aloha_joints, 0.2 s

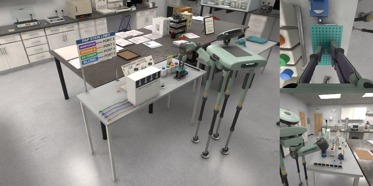R joints -15 112 -64 110 120 -104 14, 316 387 1029, -1 1 -100, -86 -50 0, 21. Torso joints 599. Base. Camera -1585 1237 2023, 82 -16 -55, -20 -98 -1
[-0.269, 1.950, -1.122, 1.913, 2.098, -1.820, 0.242, 0.18, 0.599, 0.000, 0.000, 0.000]

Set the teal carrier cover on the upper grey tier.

[-0.269, 1.950, -1.121, 1.913, 2.098, -1.820, 0.242, 0.39, 0.599, 0.000, 0.000, 0.000]
